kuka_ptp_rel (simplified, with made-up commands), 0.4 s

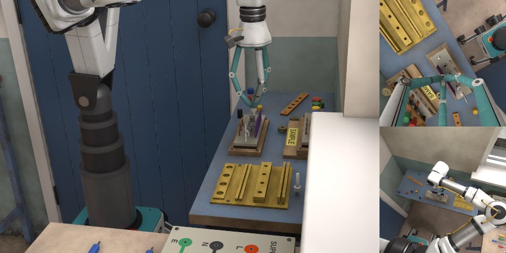R joints 119 47 -110 125 102 -79 -44, 507 -154 117, -1 0 -100, -47 88 1, 3, tips 0 -7 200, 7 5 201, -7 4 200. Torso joints 280. Base. Camera 668 -1287 569, -25 88 -41, 97 25 -7

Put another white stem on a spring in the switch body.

PTP_REL {A1 -3.25, A2 -2.81, A3 -1.00, A4 1.05, A5 -3.88, A6 2.90, A7 3.32}
GRIP(0.0)
